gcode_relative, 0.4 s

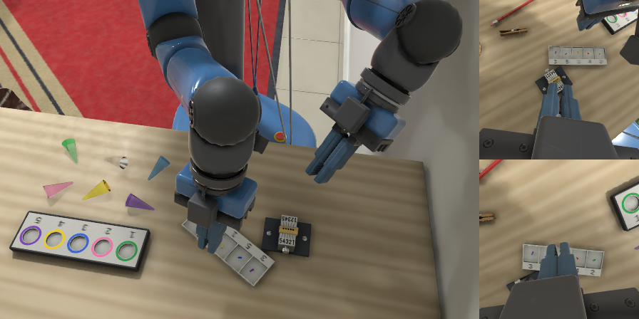R 608 -329 94, 17 -22 -96, -79 -61 0, 5. L 610 -153 156, 13 -63 -77, -98 -20 0, 7. Camera 840 -395 635, -51 25 -82, 45 89 0

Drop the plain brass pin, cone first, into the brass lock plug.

T1 G91 G1 X-0.2 Y-0.1 Z-34.4 A0.0 B0.0 C0.0 S7.5
T2 G91 G1 X-0.3 Y-0.1 Z-34.4 A0.0 B0.0 C0.0 S8.5
